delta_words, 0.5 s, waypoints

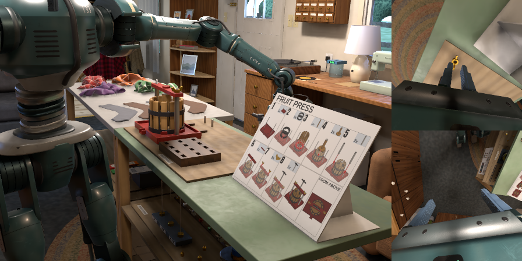R -295 -1 755, 0 100 0, 66 0 75, 110. L 293 429 1401, -1 100 0, -70 0 -71, 20. Base. Camera 519, 0 28 96, 100 -1 0

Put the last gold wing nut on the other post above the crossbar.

R right 0 L right 7 down 57 near 4 ccw 1 B500500500
